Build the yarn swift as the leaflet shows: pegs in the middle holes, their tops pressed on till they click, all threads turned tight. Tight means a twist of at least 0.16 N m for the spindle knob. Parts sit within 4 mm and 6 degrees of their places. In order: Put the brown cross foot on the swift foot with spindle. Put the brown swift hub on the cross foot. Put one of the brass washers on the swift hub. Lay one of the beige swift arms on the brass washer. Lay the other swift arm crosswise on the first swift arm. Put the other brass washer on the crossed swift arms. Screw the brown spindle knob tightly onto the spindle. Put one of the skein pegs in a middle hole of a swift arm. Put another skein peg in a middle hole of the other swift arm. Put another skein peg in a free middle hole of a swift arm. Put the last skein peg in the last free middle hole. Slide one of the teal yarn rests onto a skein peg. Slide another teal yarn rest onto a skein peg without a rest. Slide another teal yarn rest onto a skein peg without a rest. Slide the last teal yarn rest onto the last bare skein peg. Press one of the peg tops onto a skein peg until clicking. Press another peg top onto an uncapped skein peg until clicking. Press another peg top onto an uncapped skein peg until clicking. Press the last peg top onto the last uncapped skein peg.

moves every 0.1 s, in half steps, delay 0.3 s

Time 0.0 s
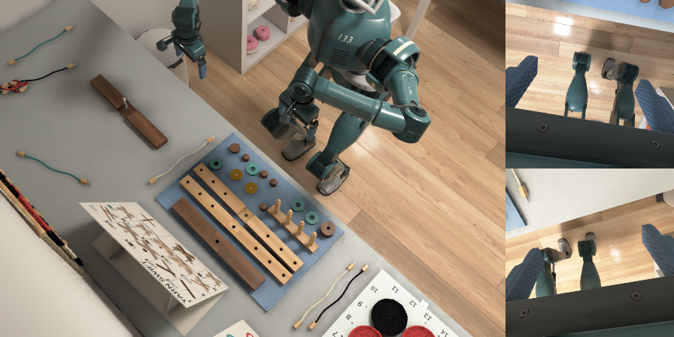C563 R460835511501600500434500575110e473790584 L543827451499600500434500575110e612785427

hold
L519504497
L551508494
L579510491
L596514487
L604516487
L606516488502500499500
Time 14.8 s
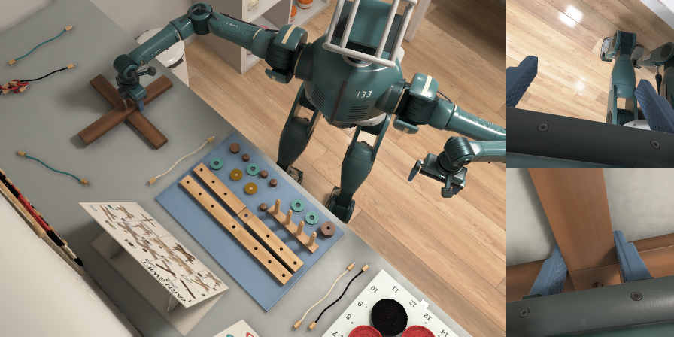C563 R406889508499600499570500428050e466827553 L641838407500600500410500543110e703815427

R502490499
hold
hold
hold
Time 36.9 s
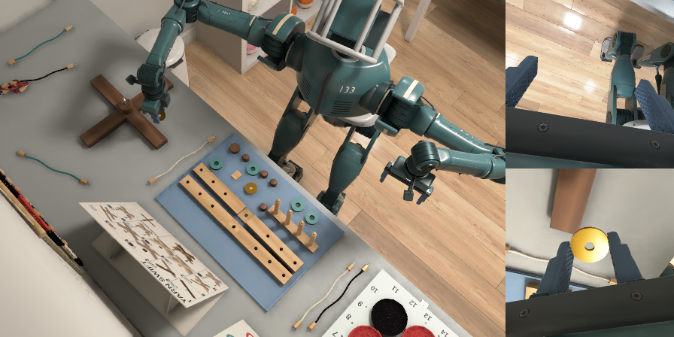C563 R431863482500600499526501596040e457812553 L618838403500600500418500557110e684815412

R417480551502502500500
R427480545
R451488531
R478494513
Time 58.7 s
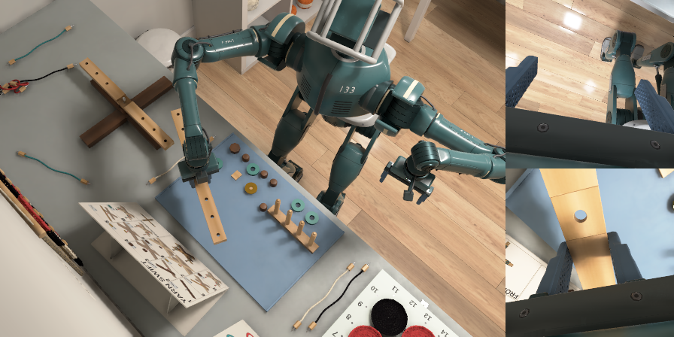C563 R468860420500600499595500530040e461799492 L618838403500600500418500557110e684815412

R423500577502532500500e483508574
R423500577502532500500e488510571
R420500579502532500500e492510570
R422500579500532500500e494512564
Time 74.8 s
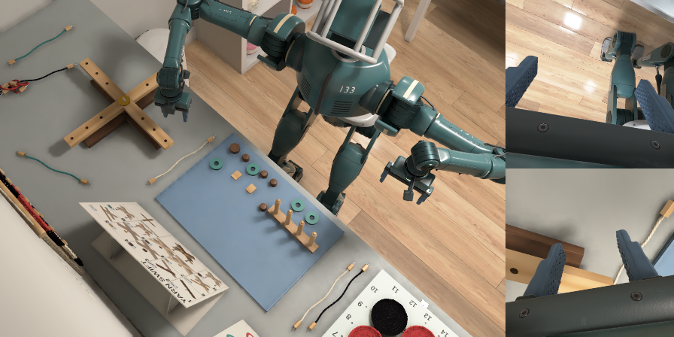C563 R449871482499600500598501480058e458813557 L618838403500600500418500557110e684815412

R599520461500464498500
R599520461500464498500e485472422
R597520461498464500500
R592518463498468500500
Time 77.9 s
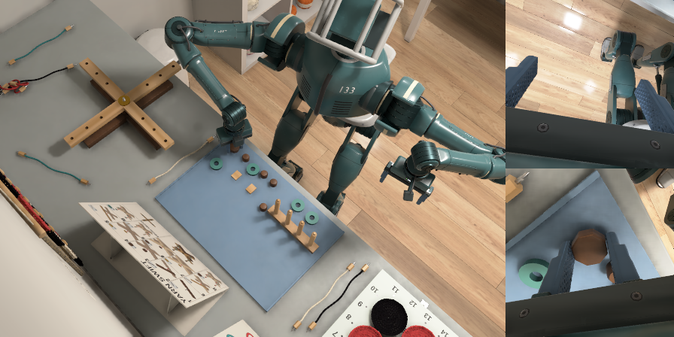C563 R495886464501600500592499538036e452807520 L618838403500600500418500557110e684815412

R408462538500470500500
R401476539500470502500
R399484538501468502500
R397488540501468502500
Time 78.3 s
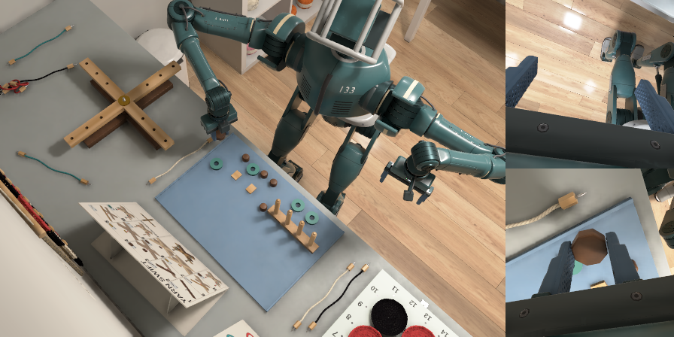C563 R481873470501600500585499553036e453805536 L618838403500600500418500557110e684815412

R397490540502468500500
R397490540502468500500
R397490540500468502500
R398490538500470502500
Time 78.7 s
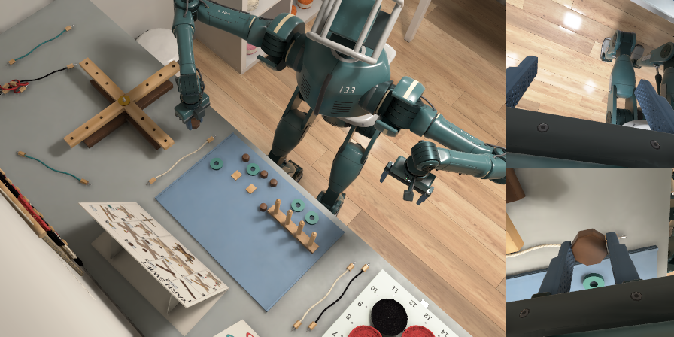C563 R457869479501600500568500573036e457812554 L618838403500600500418500557110e684815412

R397490540501468502500
R398490538501468502500e502492499
R397490540502468500500
R398488538500468502500
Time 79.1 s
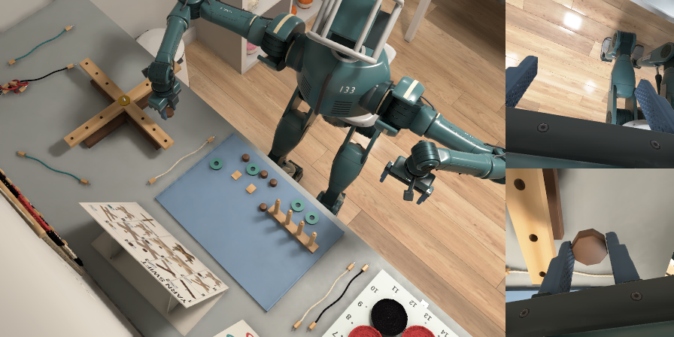C563 R437867487501600499552500585036e459814559 L618838403500600500418500557110e684815412

R399490538500468502500
R406490536501470502500
R416490530501474502500
R441494520501482502500
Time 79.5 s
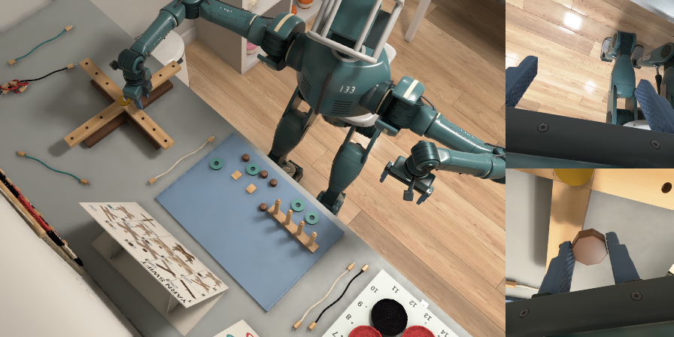C563 R415865496501600499530501595036e458813558 L618838403500600500418500557110e684815412

R473496508
hold
R500500498
hold
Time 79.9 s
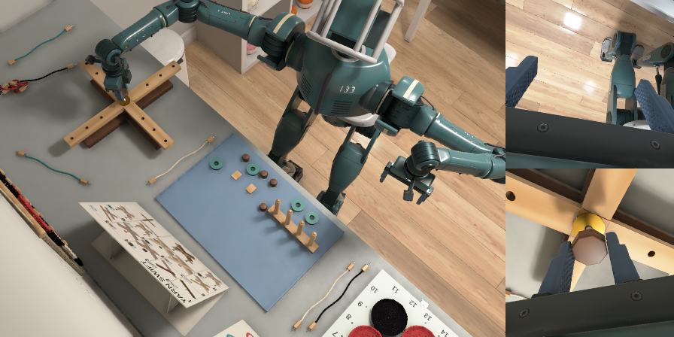C563 R400864502501600499515500599036e456811552 L618838403500600500418500557110e684815412

hold
R500514498500500498500
R500528498
R500532500
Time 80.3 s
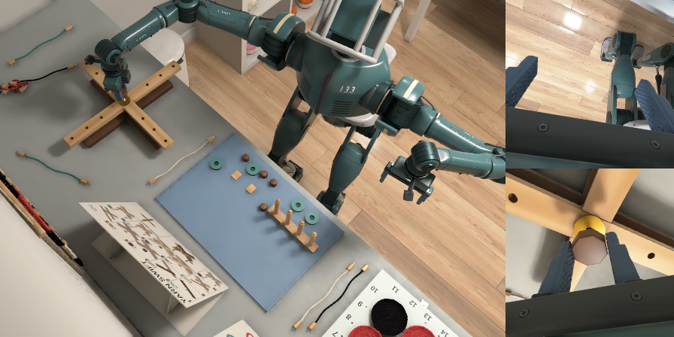C563 R400863502500600500514500599036e456811551 L618838403500600500418500557110e684815412

R500526500
R500514500
hold
hold
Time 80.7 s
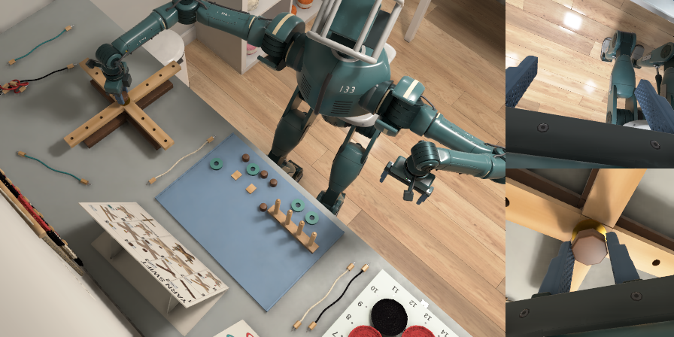C563 R400869502501600500514500599036e456811551 L618838403500600500418500557110e684815412

R500504498500546500500e500492498
R500504498500592500500
R500504498500610500500
R500504500500610498500
R500504500500610498500
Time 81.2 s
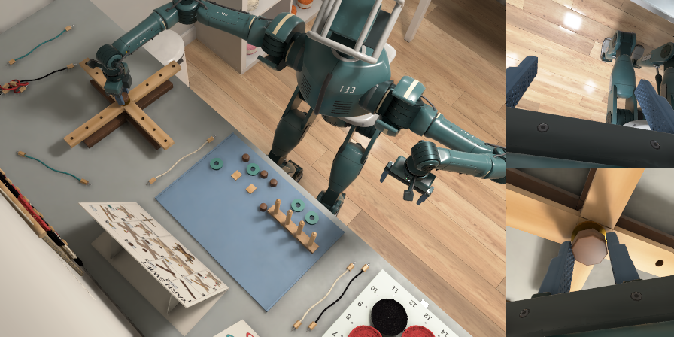C563 R400870502501600500527500596036e456811551 L618838403500600500418500557110e684815412

R500504498502612500500
R500502498502612500500
R500502500500612498500e499492496
R500502500500610498500
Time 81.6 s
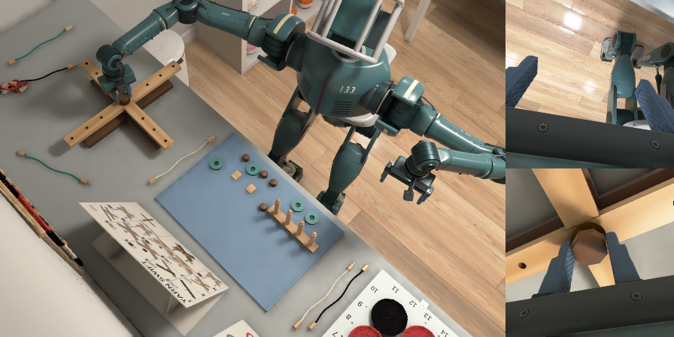C563 R400870501501600500589499546036e456811551 L618838403500600500418500557110e684815412

R500502500500612500500
R500502500500612500500
R500502498500612498500
R500502498500610498500
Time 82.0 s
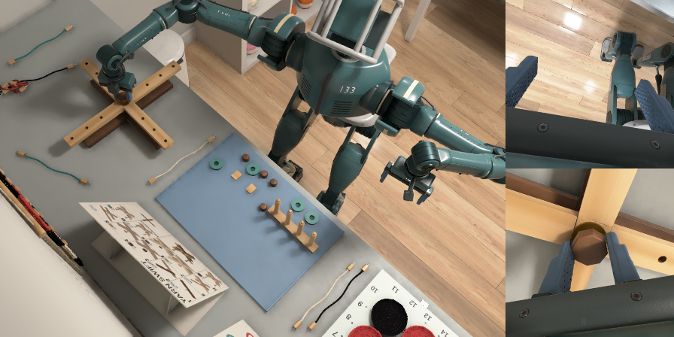C563 R400870501501600500594499466036e456810551 L618838403500600500418500557110e684815412

R500502498500610500500
R500502500500608500500e499494498
R500502500500610500500
R500502500500610500500
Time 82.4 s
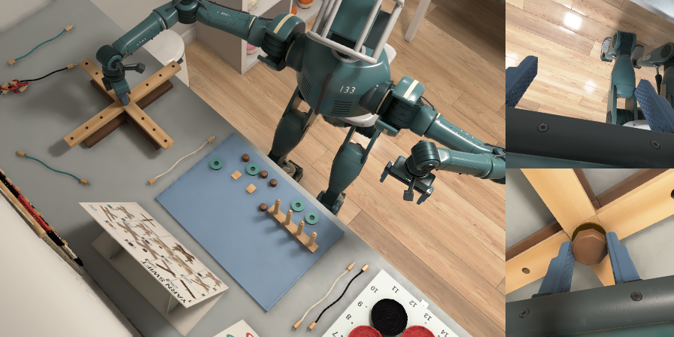C563 R400870501501600500537500407036e456811551 L618838403500600500418500557110e684815412

R500502498500612500500
R500502498500610500500
R500502498500610500500
R500502500500610498500e499494496
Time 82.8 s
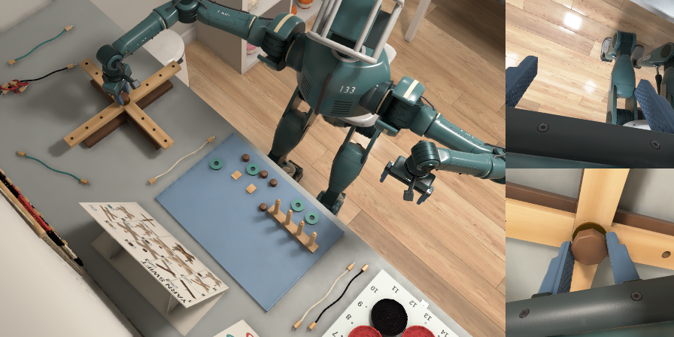C563 R400870501501600500457500410036e456810551 L618838403500600500418500557110e684815412

R500502500500608498500
R500502500500610500500
R500502500500604500500
R500502498500566498500
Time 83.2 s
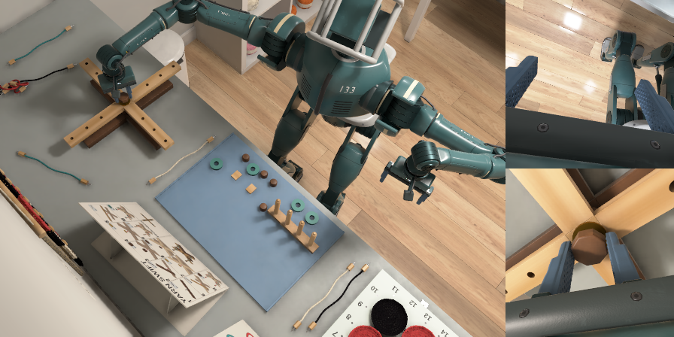C563 R400870501501600500404501471036e456810551 L618838403500600500418500557110e684815412

hold
hold
hold
R500502500500500500511
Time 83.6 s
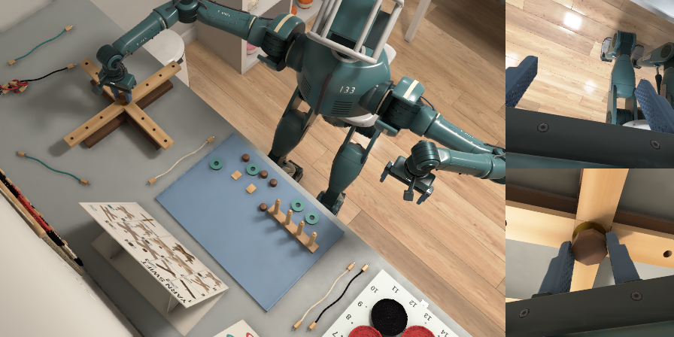C563 R400870501501600500407501538036e456810551 L618838403500600500418500557110e684815412

hold
hold
hold
R500500500500474498500
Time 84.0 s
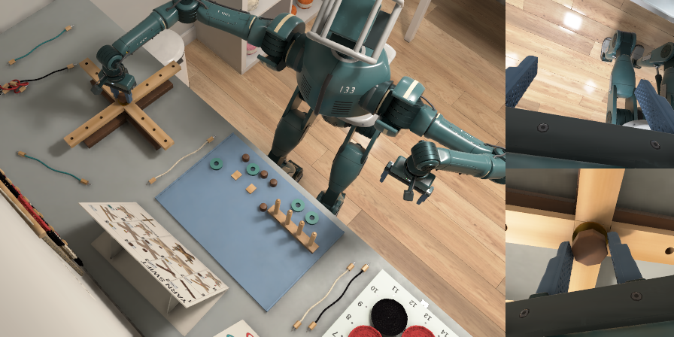C563 R400870501501600500408501540044e456810551 L618838403500600500418500557110e684815412

R500500500500430500500
R500500500500400500500
R500498500498390500500e500498500
R500500498498388500500
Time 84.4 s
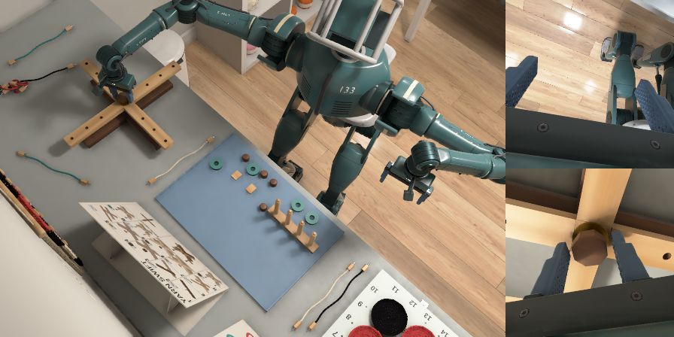C563 R400870501501600500403501526047e456810551 L618838403500600500418500557110e684815412

R500500500500388500500
R500500502500390500500
R498498500498388501500e500496500
R500500500498388501500
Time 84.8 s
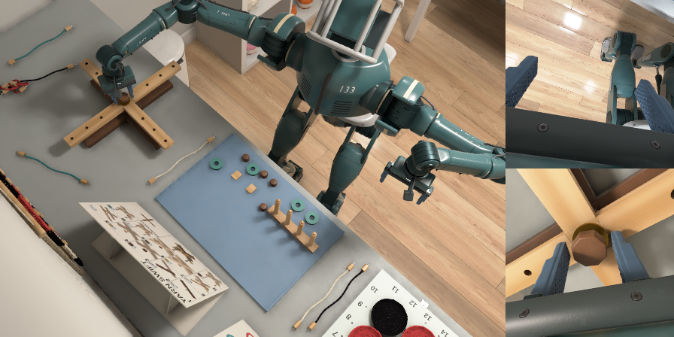C563 R400870501502600500416501447047e456810551 L618838403500600500418500557110e684815412

R500500498500388500500
R500502500500388500500
R498500500500388500500
R500500502500390500500
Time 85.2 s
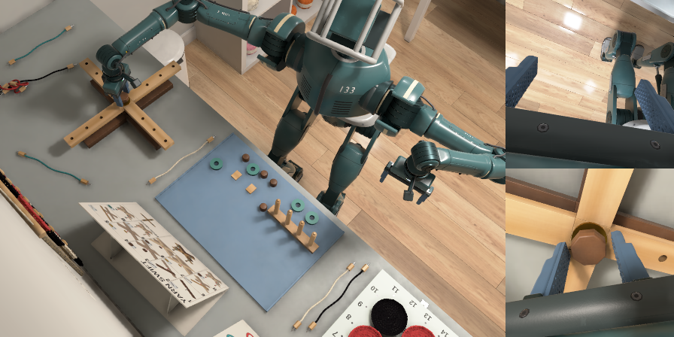C563 R400870501501600499482500402047e456810551 L618838403500600500418500557110e684815412

R500500500498388500500
R500500500498388500500e503494503
R500500500500388500500
R500498498500388502500
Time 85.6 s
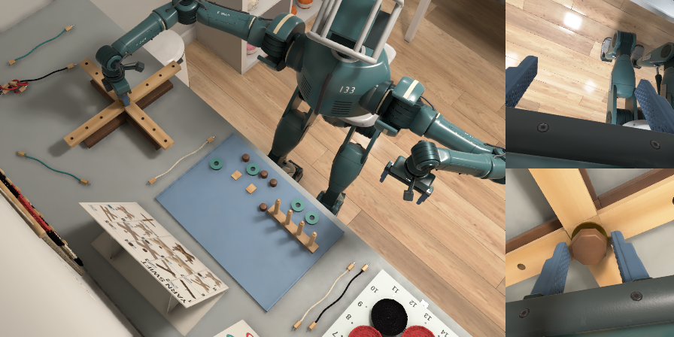C563 R400870501501600500562499421047e456811550 L618838403500600500418500557110e684815412

R500502500500390500500
R500500500498388500500
R500500500498388500500
R500500500500390500500
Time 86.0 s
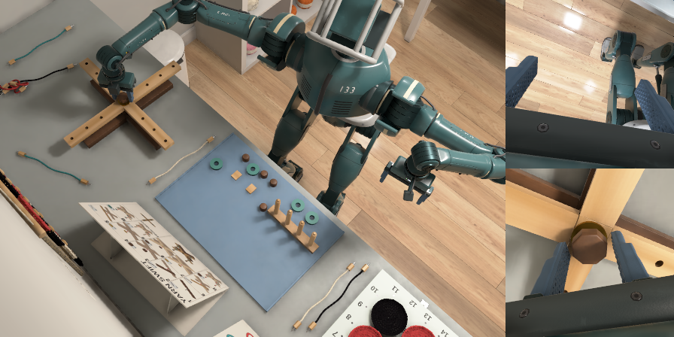C563 R400870501501600500600499493047e456811551 L618838403500600500418500557110e684815412

R500500500500390500500
R500500500500388500500e500494498
R500500502500386500500
R500498498498388500500
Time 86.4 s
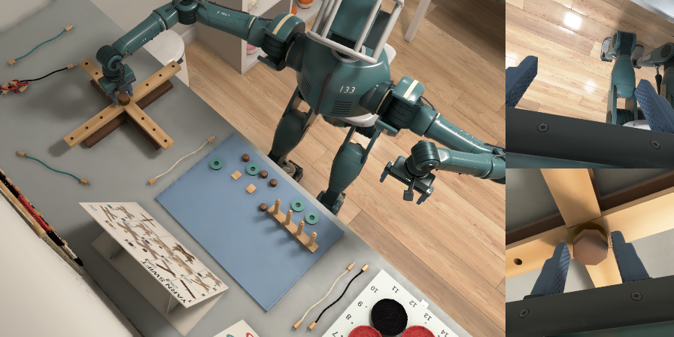C563 R400870501501600500572499569047e456812551 L618838403500600500418500557110e684815412

R500502500500390500500
R500502500500414500500
R500500500500458500500
hold
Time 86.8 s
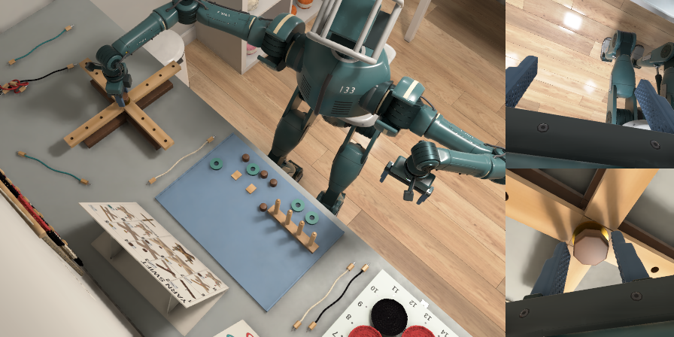C563 R400870501501600500496500600047e456811551 L618838403500600500418500557110e684815412

hold
R500500500500500500478
hold
hold
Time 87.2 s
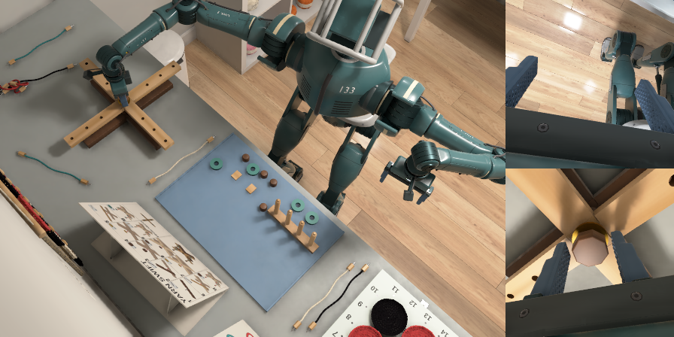C563 R400870501501600500467500595047e456812551 L618838403500600500418500557110e684815412

hold
R500500500500508500500
R500500500500548500500
R500500500500588500500
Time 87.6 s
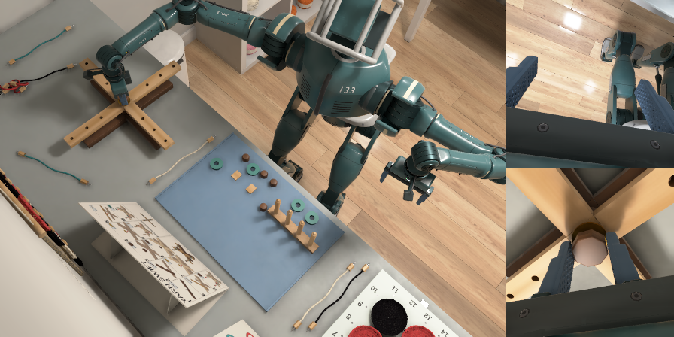C563 R400870501501600500467500595037e456812551 L618838403500600500418500557110e684815412

R500500500500606500500e499494498
R500500500500610500500
R500500498500612500500
R500500498500612498500
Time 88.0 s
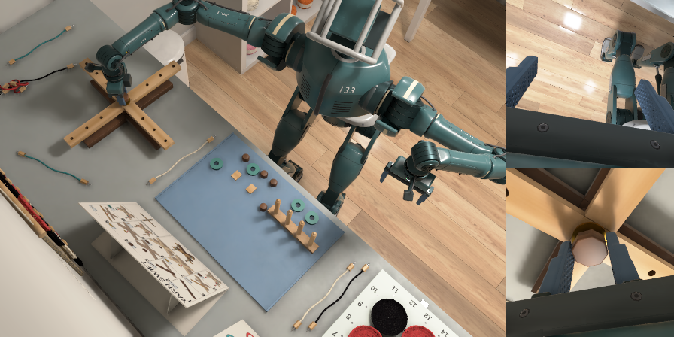C563 R400870501501600500511500599037e456812551 L618838403500600500418500557110e684815412

R500500498500612498500
R500500498502612500500
R500500500502610500500e500492498
R500500500500610500500
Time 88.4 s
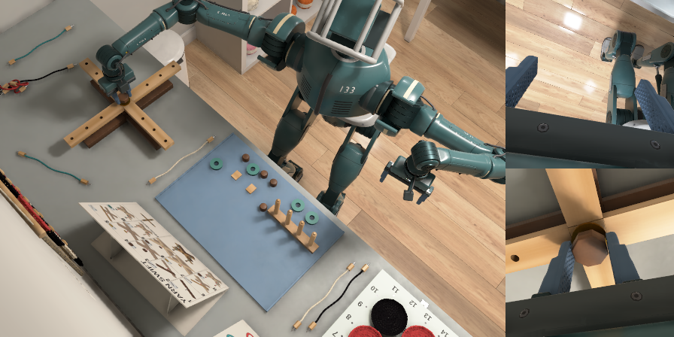C563 R400870501501600500582499558037e456811551 L618838403500600500418500557110e684815412

R500500498500612500500
R500500498500612500500
R500500498500612500500
R500498500500612500500
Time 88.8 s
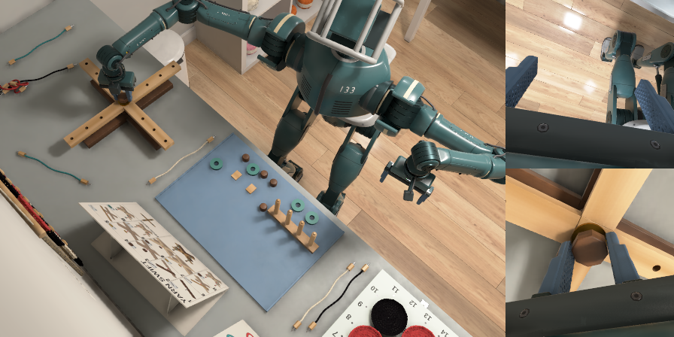C563 R400870501501600500598499479037e456811551 L618838403500600500418500557110e684815412

R498498500500612500500
R498498500500612500500e499492496
R498498500500612500500
R500498500500610500500
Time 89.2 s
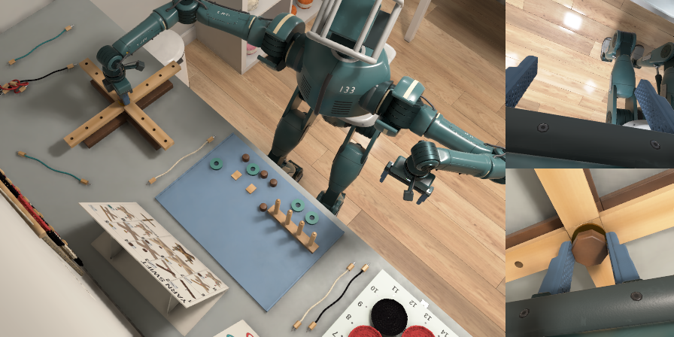C563 R400870501501600500549500413037e456811551 L618838403500600500418500557110e684815412

R500498500500612500500
R500498500500610500500
R500498500500612500500
R500498500500612500500e499496498
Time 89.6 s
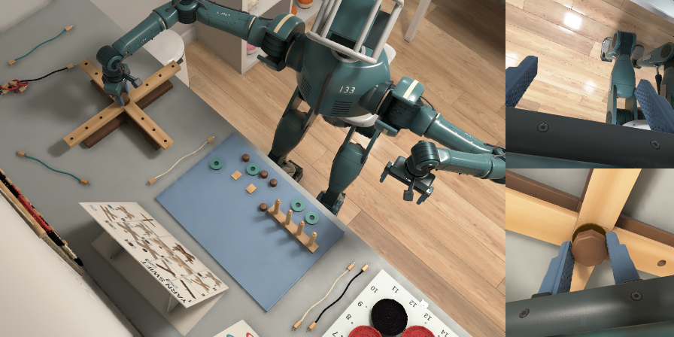C563 R400870501501600500468500405037e456810551 L618838403500600500418500557110e684815412

R500498500500610500500
R500498500500610500500
R501498502500612498500
R501498502500606498500e502494500
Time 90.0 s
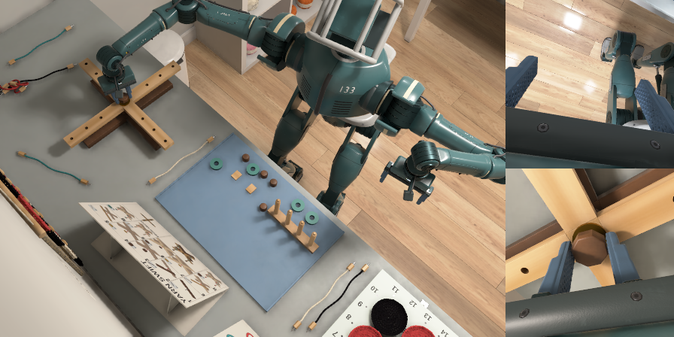C563 R400870501501600500408501460037e456811551 L618837403500600500418500557110e684815412

R502498500500566500500
hold
hold
R500498500500500498500
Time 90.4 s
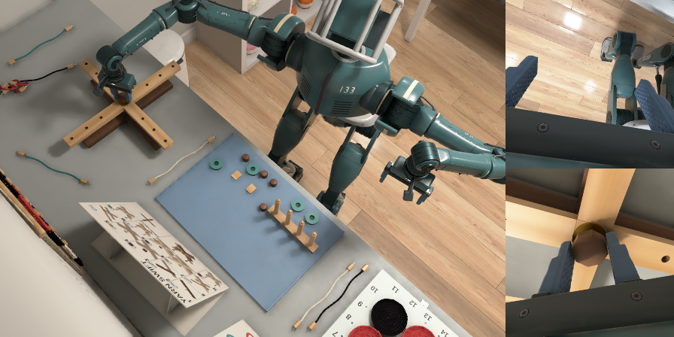C563 R400870501501600500406501535037e456810551 L618838403500600500418500557110e684815412

hold
hold
R502498500
hold
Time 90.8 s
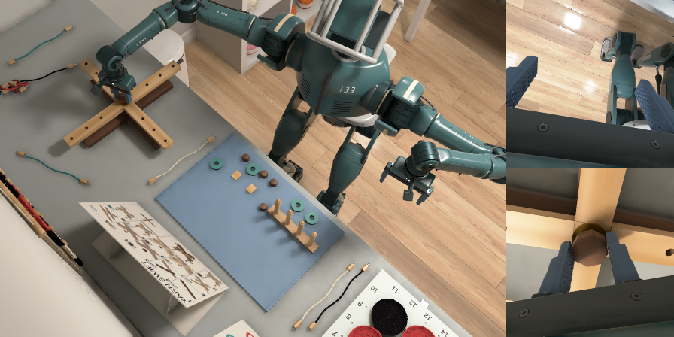C563 R400870501501600500408501539037e456810551 L618838403500600500418500557110e684815412

R502498500500500500511
hold
hold
hold
R500500500500476498500
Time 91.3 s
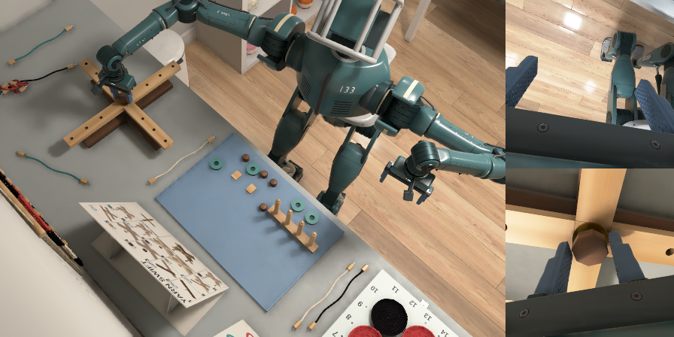C563 R400870501501600500408501539047e456810551 L618838403500600500418500557110e684815412

R500500500500430500500
R500500500500398500500
R500500502500390500500
R500500500498388500500
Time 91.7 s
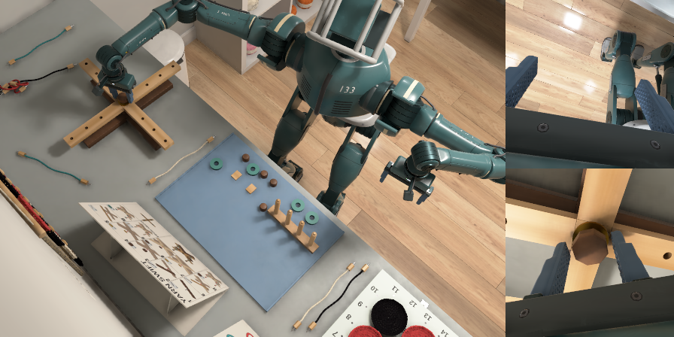C563 R400870501501600500403501526048e456810550 L618838403500600500418500557110e684815412

R500500500498388500500
R500500500500388500500e500494498
R500500500500388502500
R500500498498390501500
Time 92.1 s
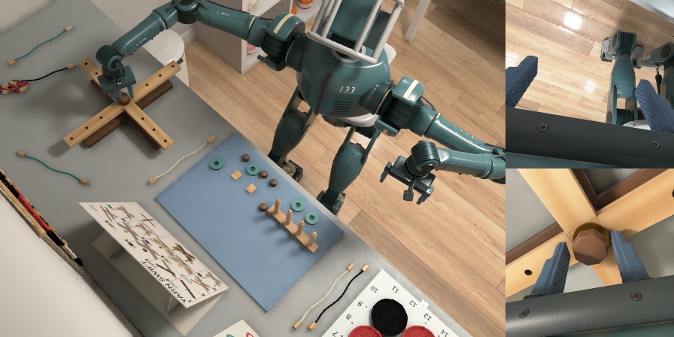C563 R400870501502600500415501447048e456811551 L618838403500600500418500557110e684815412

R500502502500388500500
R498500500500388500500
R500500500500390500500
R500498500500388500500
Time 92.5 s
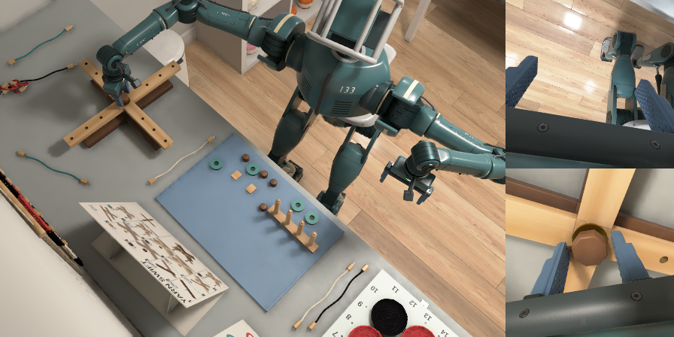C563 R400870501501600500483500401048e456811551 L618838403500600500418500557110e684815412

R500500500498388500500e499496498
R500500500498390500500
R500500500500390500500
R500500500500388500500
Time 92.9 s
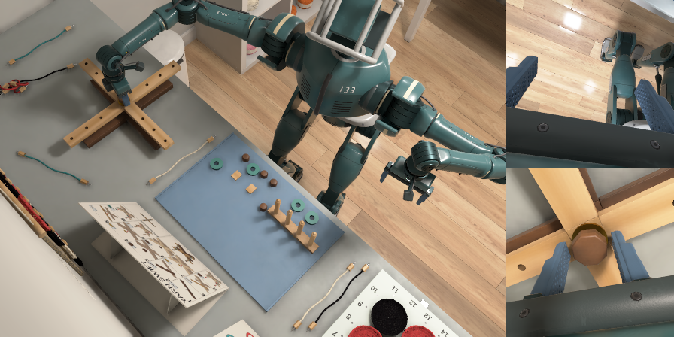C563 R400870501501600500562499422048e456811551 L618838403500600500418500557110e684815412

R500500500498388500500
R500500500498390500500
R500500500500390500500e500494498
R500500500500388500500
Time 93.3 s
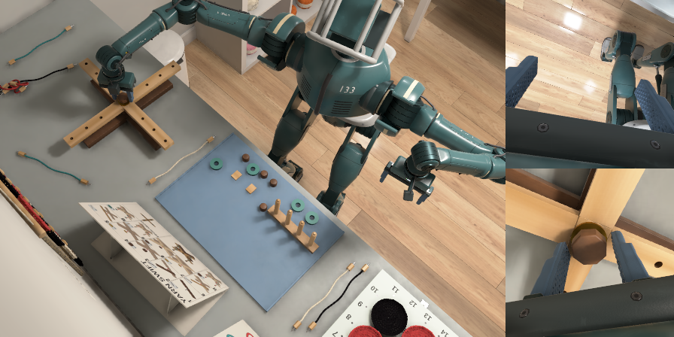C563 R400870501501600500600499494048e456811550 L618838403500600500418500557110e684815412

R500498498498388500500
R500500500498388500500
R500502502500388500500
R500500500500388500500
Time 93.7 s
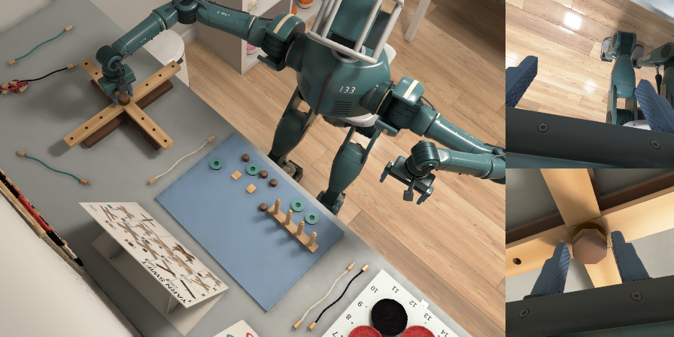C563 R400870501501600500571499570048e456811550 L618838403500600500418500557110e684815412

R500500500500388500500
R500500500500414500500e502496500
R500500500500458500500
hold
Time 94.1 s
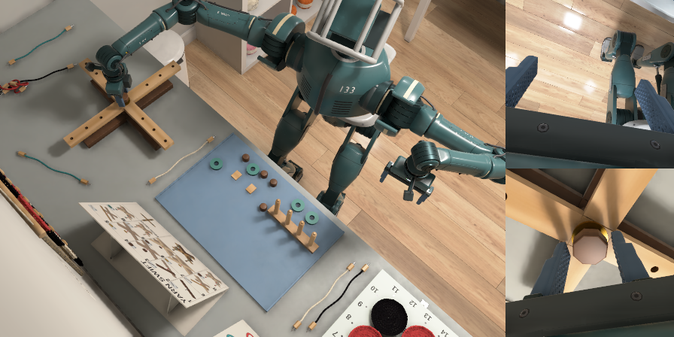C563 R400870501501600500496500600048e456812551 L618838403500600500418500557110e684815412

hold
R500500500500500500478
hold
hold
hold
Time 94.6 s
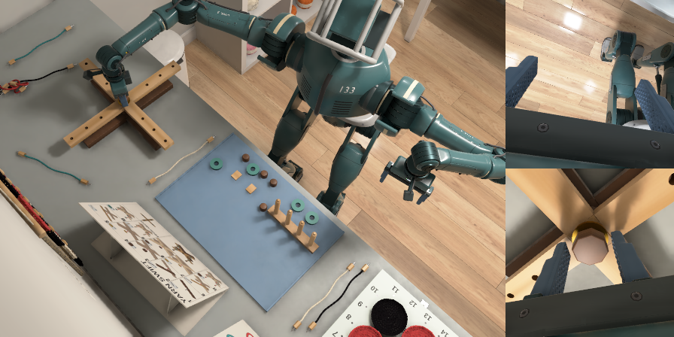C563 R400870501501600500468500595048e456811551 L618838403500600500418500557110e684815412

hold
hold
R500500500500508500500
R500500500500546500500
